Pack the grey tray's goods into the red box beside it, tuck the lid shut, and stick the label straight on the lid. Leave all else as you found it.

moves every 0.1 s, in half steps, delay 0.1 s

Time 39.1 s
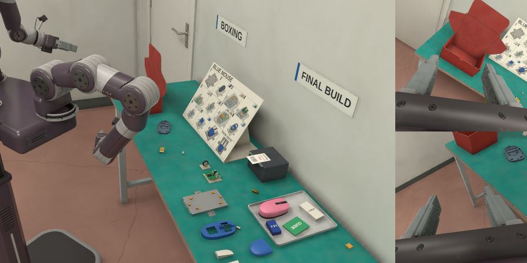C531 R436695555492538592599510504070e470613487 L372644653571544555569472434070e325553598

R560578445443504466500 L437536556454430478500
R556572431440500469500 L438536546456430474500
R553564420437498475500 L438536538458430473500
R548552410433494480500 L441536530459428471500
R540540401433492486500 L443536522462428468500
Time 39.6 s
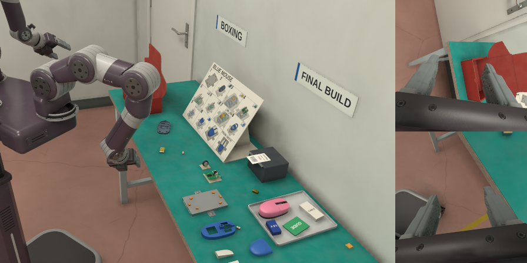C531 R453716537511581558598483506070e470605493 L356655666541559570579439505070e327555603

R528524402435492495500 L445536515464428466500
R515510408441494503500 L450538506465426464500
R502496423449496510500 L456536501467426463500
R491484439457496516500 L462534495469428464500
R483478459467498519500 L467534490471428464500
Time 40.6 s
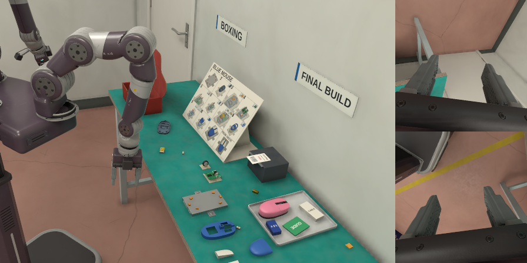C531 R453712512489599497598511518070e466586512 L338674664502586552452455576070e330559611

R492476541512506510500 L504526474478428462500
R495480538513506506500 L509524476478428462500
R499480539514504502500 L516520476478428462500
R506482543516504501500 L524516476478428462500
R513484546520504498500 L532514476478428462500
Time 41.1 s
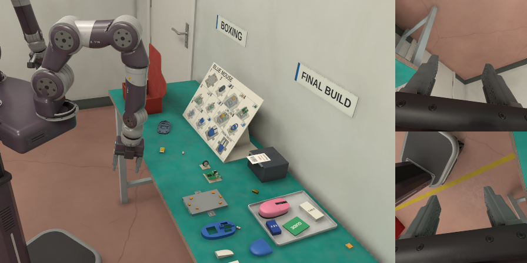C531 R452706524483598508598516515070e456580518 L341681658504594534404494527070e331562612

R520486546521504494500 L538512478478428462500
R532482547521504487500 L543506482477428460500
R548478554521506479500 L550502486475430457500
R546476568523508480500 L555498490475432457500
R535474586522508488500 L560494495475434457500
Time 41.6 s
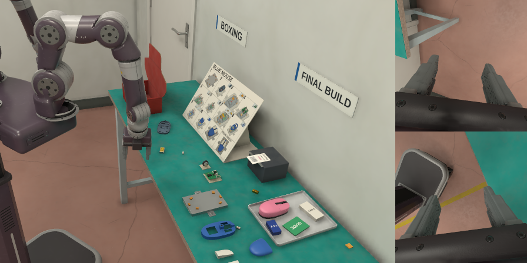C531 R461701539495596527599502513070e446579520 L354684652522596520415528456070e332567610

R523472597521506494500e467504532 L566486503475434453500e500508500
R516472599522506496500 L568480510475436451500
R509468601523506499500 L566472516474436448500
R505464600523506499500 L567464520474438446500
R501472571517504499500 L547472516481456461500
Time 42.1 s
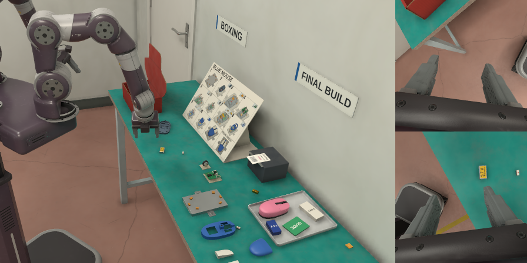C531 R466693567501589547600495507070e438579529 L372679655551584520476536410070e332570610

R500488529 L519486508493482483500
L502494501
hold
hold
R499498498
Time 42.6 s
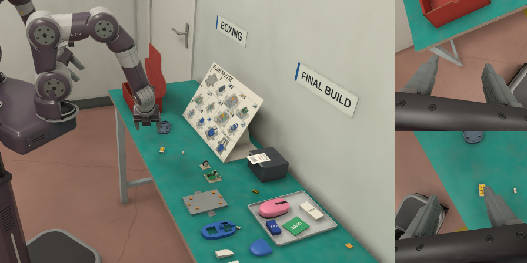C531 R467691574502586551600495506070e436579532 L377676657558578523494532406070e333571610

hold
L497498497
hold
hold
R498496506502500501500 L502496501497496495500
R496482543511502499500 L525478514487476475500
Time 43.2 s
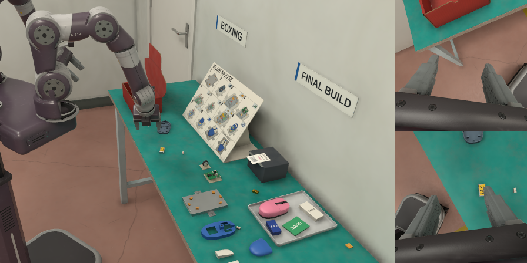C531 R467690574502586551600495506070e436579532 L377676656558578523494532405070e332571610

R493466579521502500500 L548456527477456453500
R486456596525502501500 L553444531470450441500
R483452597525502501500 L546442527470454441500
R478450594526502504500 L527460514482472463500
R475448591528500504500
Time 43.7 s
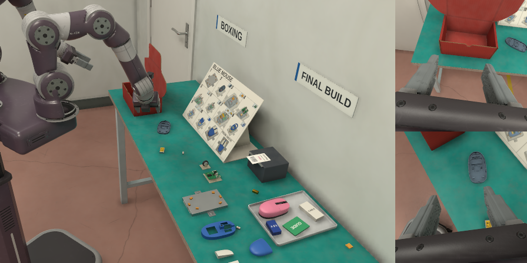C531 R463681597502575566600495503070e431579537 L389664663577555533538502408070e333572612

R469444589528500504500
R466442586528500504500e483494522 L498498499501500498500
R464446577525500506500
R468452565523498507500
R480470538515498505500
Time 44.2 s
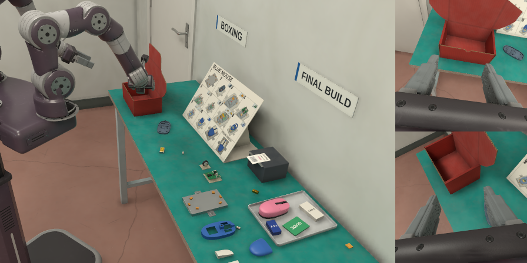C531 R455666620499557582600499502070e426578543 L389664664578553534540500408070e333572612

R493488510
hold
hold
hold
hold
R499498498
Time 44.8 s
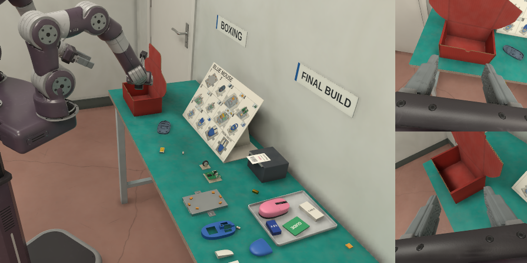C531 R453664623497553585600500503070e425578544 L389664663578553534540500408070e333572612

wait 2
R499498498 B500499497
B500498487
B500496472
B501494459
B501491448
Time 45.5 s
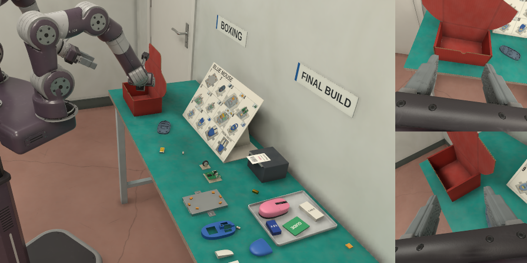C531 R457664619501553585600500499070e426578540 L395664661579553530536500407070e338572612

B501490439
B501489433
B501489430
B500489429
B500490433
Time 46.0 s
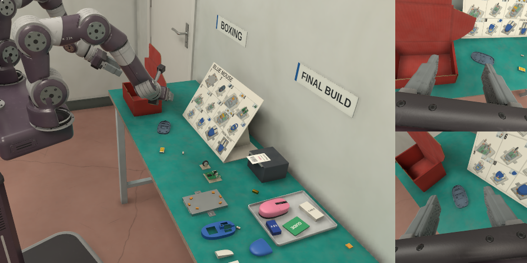C531 R480664588521553582597500475070e431578519 L430664644584553511513500401070e362572610

B501490439
B501492448
B500494459
B500496473
B501497487
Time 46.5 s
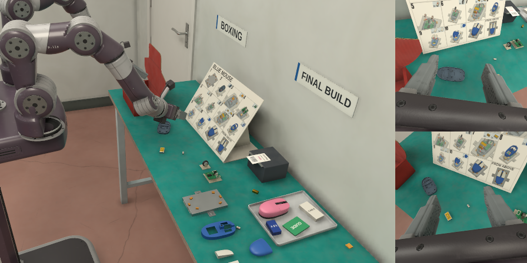C531 R494664556538553576589501455070e431578499 L457664621584553492491500400070e383572603

B503499492
B510500484
B519499470
B527497457
B533496445
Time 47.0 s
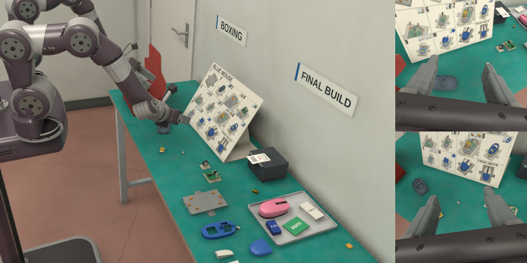C531 R499663547544553573586500448070e433578495 L467663616584553486484500401070e393572603

R505502497 B539495436
B542495432
B543494429
B542494430
B540495434
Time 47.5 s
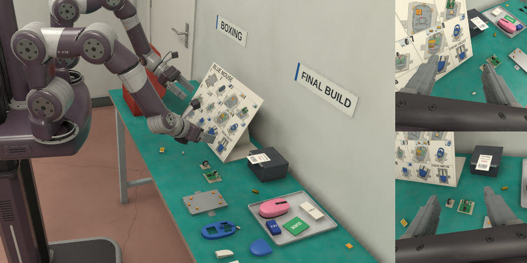C531 R522664519560553560570500429070e445578485 L508664593578553466460500408070e433572599

B535496442
B529497452
B522498463
B514499476
hold
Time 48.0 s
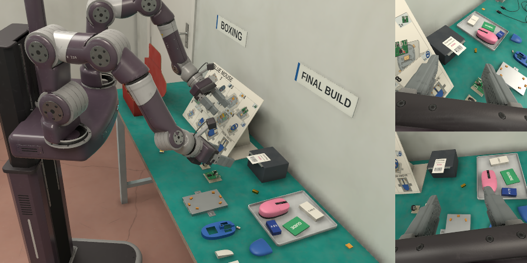C531 R535664491571553546554500416070e452578474 L537664566569553451442500418070e464572588

hold
hold
hold
hold
hold
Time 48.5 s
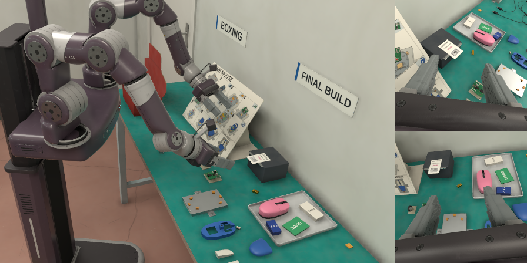C531 R535663489572553545553500415070e453578473 L538663564568553450441500419070e466572586

hold
hold
hold
hold
hold
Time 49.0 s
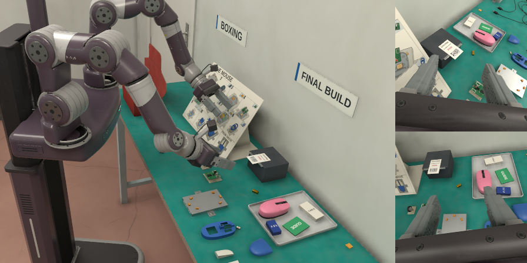C531 R536664488572553545553500415070e453578473 L539664564568553450441500419070e466572586

B507496494
B518489484
B530482474
B540476466
B547472461
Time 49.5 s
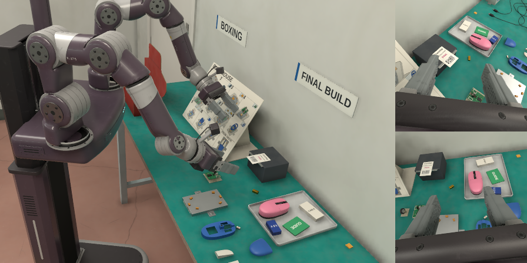C531 R539663479574553541549500413070e457578466 L546663554566552446437500422070e476572579

B549470458
B547471458
B543474462
B536478469
B525485478
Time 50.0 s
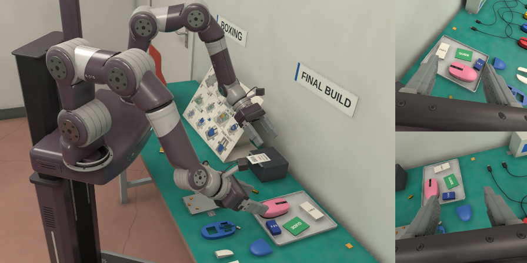C531 R556664439579553530535500406070e471578441 L574664513557553437426500433070e507572550

B513493489
hold
hold
hold
hold
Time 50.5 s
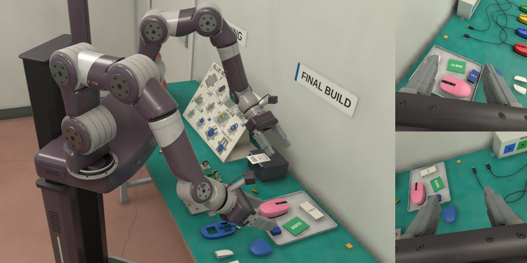C531 R558663430581553526531500405070e474578434 L579663502554553435423500436070e514572541

hold
hold
hold
hold
hold
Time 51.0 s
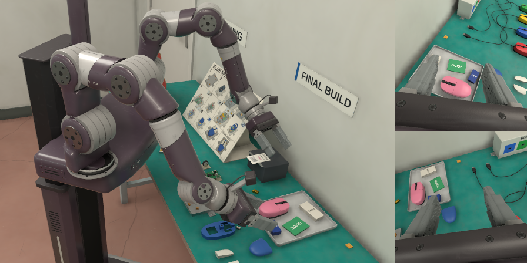C531 R559664429581553526531500405070e474578434 L580664501554553435423500436070e514572541

L501502498502502501521
L508520486510508507500
L516538476519516512500
L521546471524516516500
L521546471526512516500
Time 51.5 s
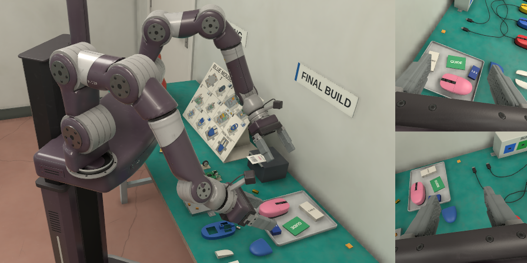C531 R558664429581553526531500405070e474578434 L581668499547561436419501441091e518574539

L521544473524510516500
L520544475524506516500
L521544473524502518500
L521544473524498518500
L523546473524494516500
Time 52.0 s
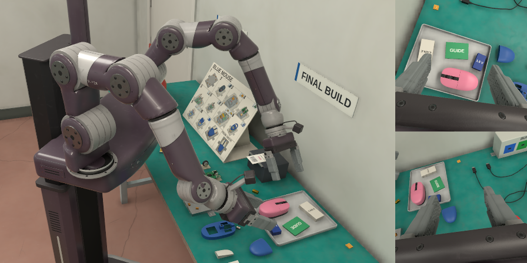C531 R558664429581553526531500405070e474578434 L588682491530581449414499448091e530579529

L525544474524490516500
L525544474524486516500
L522540477524484516500
L512524487516488509500
hold
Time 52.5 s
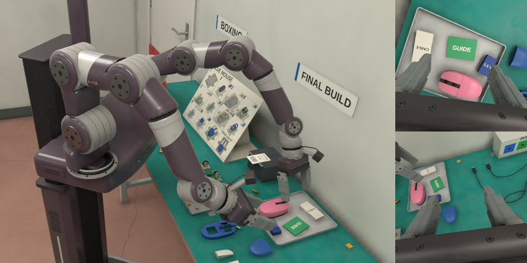C531 R558664429581553526531500405070e474578434 L595695483519594473420499440091e538591516

hold
hold
hold
hold
L502522488500500500497
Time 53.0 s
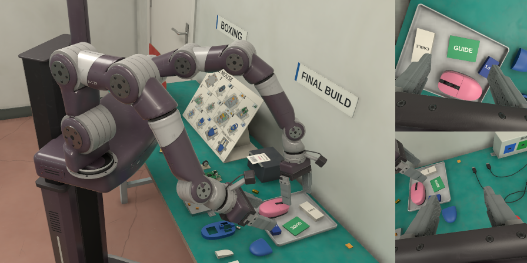C531 R558664429581553526531500405070e474578434 L596696483519595476421500438091e538592515

L505546476
L508554475500500500497
L507550477
L505546483499500498497
L505544489
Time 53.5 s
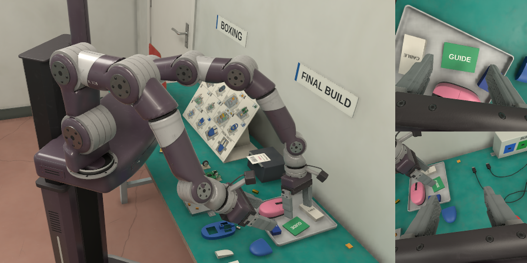C531 R559664429581553526531500405070e474578434 L598707478518595476421500439085e541604511

L504534493
L503520497
L500510500
hold
hold
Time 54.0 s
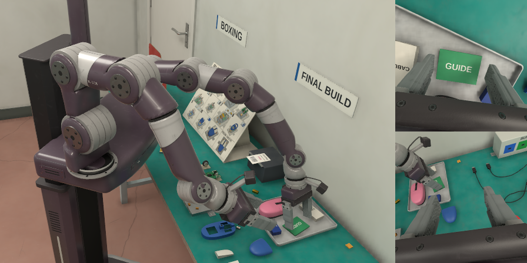C531 R558664429581553526531500405070e474578434 L599715476519595476421500439082e542612510

L498498501500500500497
hold
L498498499500500500497
hold
L499498502500500500497
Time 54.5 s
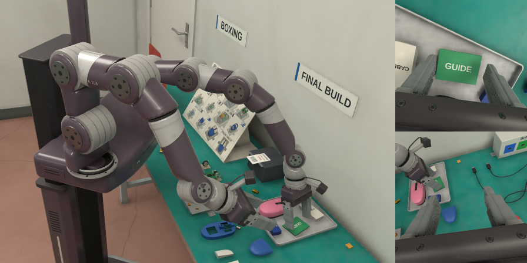C531 R558664429581553526531500405070e474578434 L599715475519595476421500439076e542612510

hold
L498498501500500500497
hold
L498498501500500500497
hold
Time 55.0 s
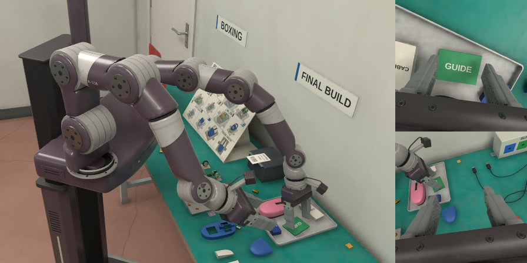C531 R558664429581553526531500405070e474578434 L599716476519595476421500439070e542612510

L499498502500500500497
hold
L498496501500500500497
hold
L498498501498500499497
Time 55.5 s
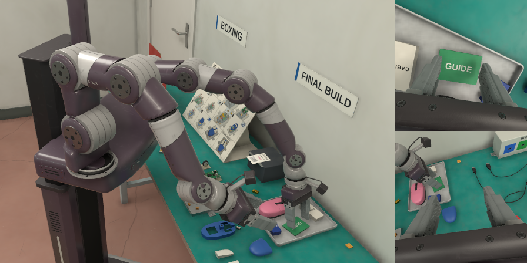C531 R558664429581553526531500405070e474578434 L599715476519595476421500439061e542612510

hold
L499498502500500500497
hold
L498498501500500500497
hold
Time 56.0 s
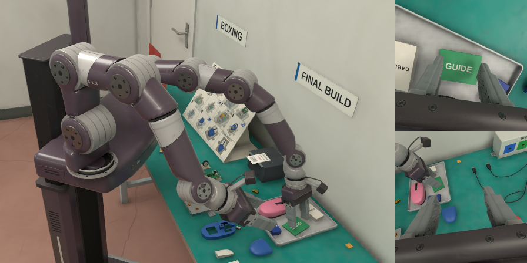C531 R558664429581553526531500405070e474578434 L599715476519595476421500439055e542612510

L498498501500500500497
hold
L498498499500500500497
hold
L499498502500500500497
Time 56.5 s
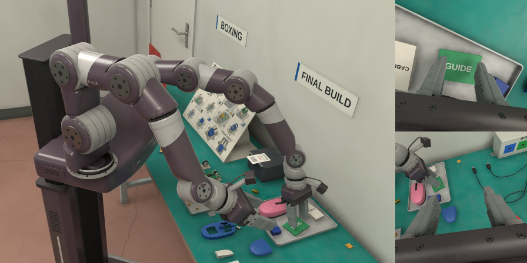C531 R558664429581553526531500405070e474578434 L599715475519595476421500439046e542612510

hold
L498498501500500500497
hold
L498498501500500500497
hold
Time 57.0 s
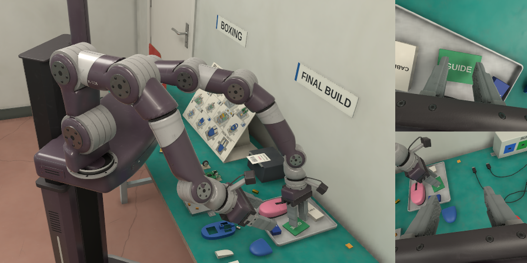C531 R558664429581553526531500405070e474578434 L599715476519595476421500439040e542612510

L499498502501500498497
hold
L498498501500500500497
hold
L498498501498500499497
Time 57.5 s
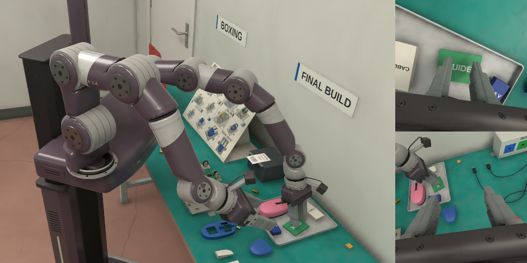C531 R558664429581553526531500405070e474578434 L599715476519595476421500439031e542612510

hold
L499498502500500500497
hold
L498498499500500500497
hold
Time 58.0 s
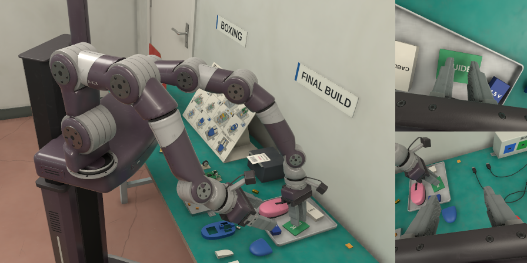C531 R558664429581553526531500405070e474578434 L599715476519595476421500439025e542612510

L498498501500500500497
hold
L499498502500500500497
hold
L498498501500500500497
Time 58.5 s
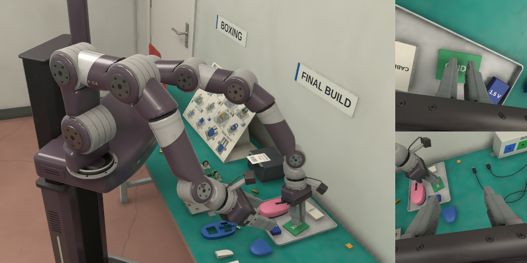C531 R558664429581553526531500405070e474578434 L599715476519595476421500439016e542613510

hold
L498498501500500500497
hold
L498498501500500500497
hold
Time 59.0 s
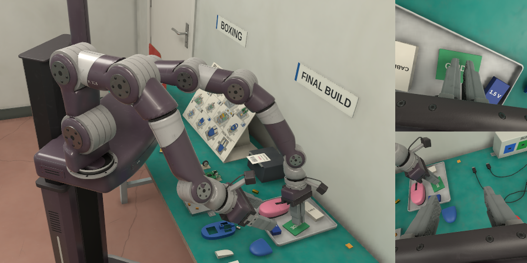C531 R558664429581553526531500405070e474578434 L599716476519595476421500439010e542613510

L499496502500500500497
hold
L498498501
hold
hold
hold
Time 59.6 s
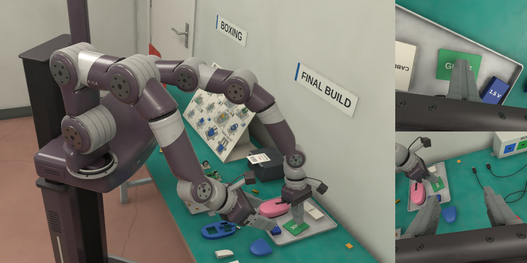C531 R558664429581553526531500405070e474578434 L599715476519595476421500439000e542612510

hold
L499498502498500499540
L499498502498500499540
L498498501500500500540
L498498499500500500540
L498498499501500498540
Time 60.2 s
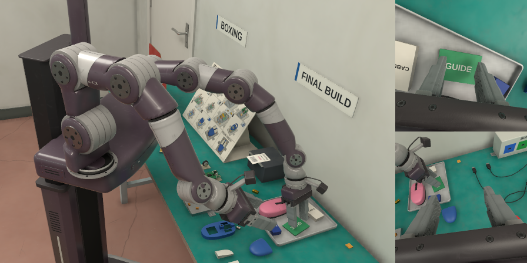C531 R558664429581553526531500405070e474578434 L599715476519595475421500439061e542612510

L498498501501500498515
L498498501500500500500
hold
L501506502
L504518501
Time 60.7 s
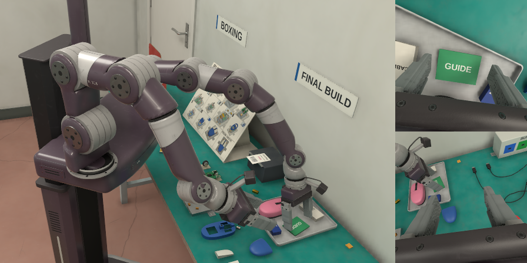C531 R558664429581553526531500405070e474578434 L599716475519595476421500439091e542612510

L502522499
L500522500
L498514501
L498504501
hold
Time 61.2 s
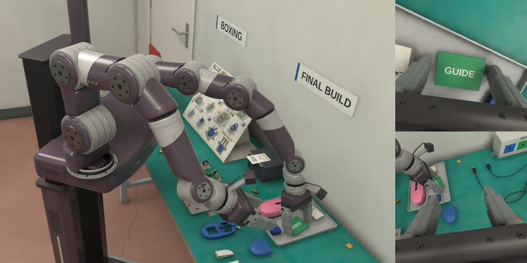C531 R558664429581553526531500405070e474578434 L600721475519595476421500439091e542618510

hold
L498502501500500500497
hold
L498502501500500500497
hold
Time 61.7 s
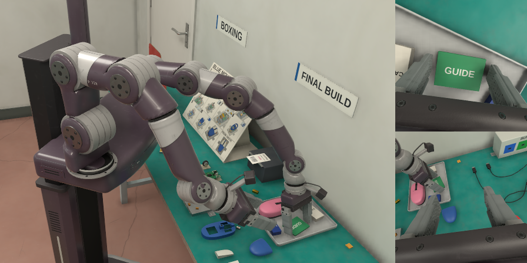C531 R558664429581553526531500405070e474578434 L599721475519595475421500439085e542618510

L498502501500500500497
hold
L498502501500500500497
hold
L499502502500500500497
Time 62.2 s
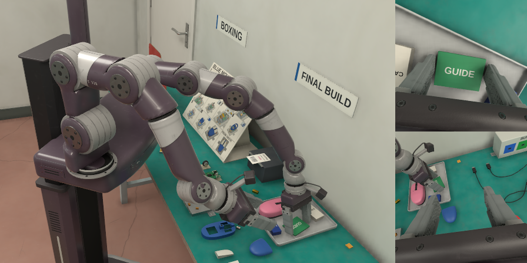C531 R558664429581553526531500405070e474578434 L599721475519595476421500439079e542618510

hold
L499502502500500500497
hold
L498502501500500500497
hold
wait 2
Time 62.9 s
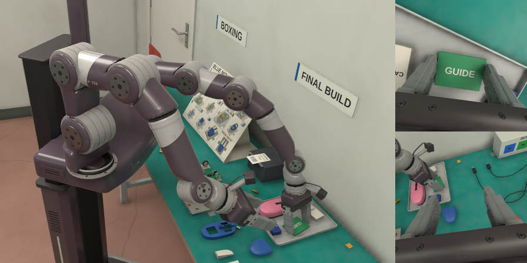C531 R558664429581553526531500405070e474578434 L600721475519595476421500439074e542618510

L498488501
R499500504500500500492 L498470501
R503514518499500504500 L497436503499502498500
R510530536497500510500 L491412508497504497500
R517546555494500513500 L480416517492510498500
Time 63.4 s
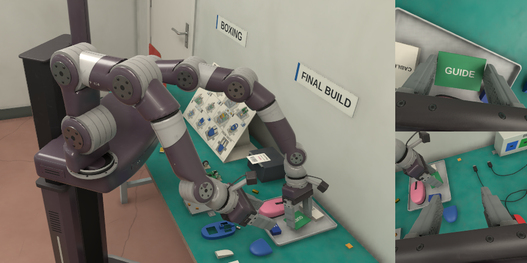C531 R559666432579555526531501405062e475579434 L599711476520595475420500439074e542611510

R522560567493500517500 L467434528487516494500
R524566572492500519500 L455450537482520490500
R522566573492500519500 L449460545480522490500
R520564573495500517500 L444464548479518487500
R520564573495500517500 L441464549477512487500
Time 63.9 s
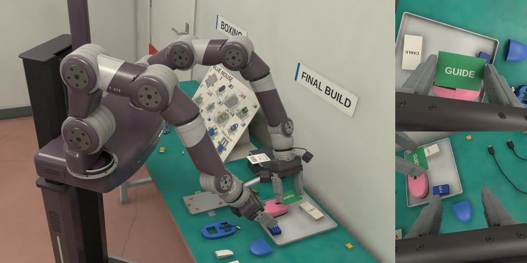C531 R566684451569569522531500405062e485586443 L589696485522588458412499453074e537590520

R522564572492500519500 L438464552477504487500
R521562569492500519500 L438464552475498486500
R517550555496500513500 L440464553475492486500
R511534539497500510500 L442464554475488486500e463482552
R504516520 L451468544481488488500e473486542
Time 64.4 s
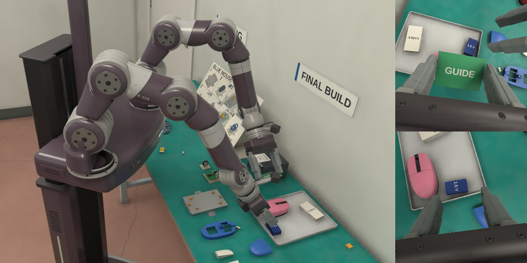C531 R572701468557580519531500405062e497597454 L572686499534572439413500451074e525581536

R500502506 L466478529486490492500
L481488515
hold
hold
hold
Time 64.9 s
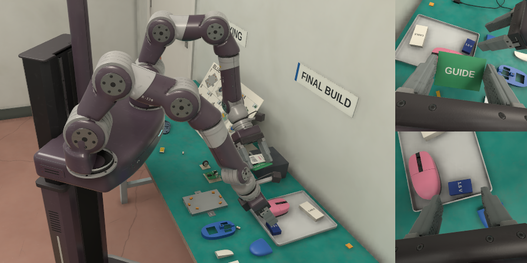C531 R572702470556581518531500405062e499599456 L567682505541565436416500446074e521579543

hold
hold
L494496498
hold
R497498497
L499498498498500499500
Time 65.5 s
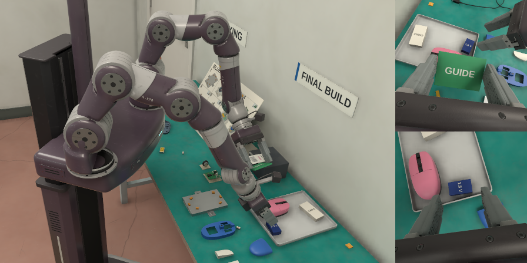C531 R573702470556581518531500405062e499599456 L566682505541565436416500446074e520579542

R498498499
hold
R507514506500502500503
R522542517500504500500
R532560520500504500500
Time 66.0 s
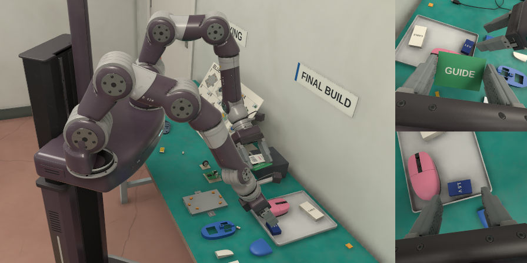C531 R573703470556581518530500405065e499600456 L566682504541564435416500446074e521579542

R533560514
R527544508
R515528505
R506512502
R502502501
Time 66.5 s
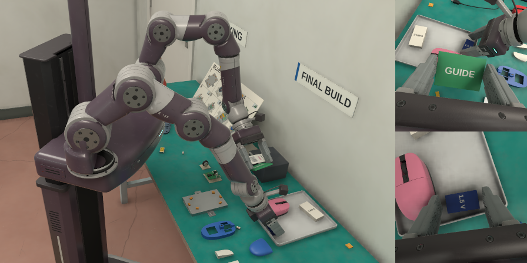C531 R581717474556581517529500404065e506615459 L566682504541564435416500446074e521579542

hold
L498498499
R499498498500500500497
hold
R498498499500500500497
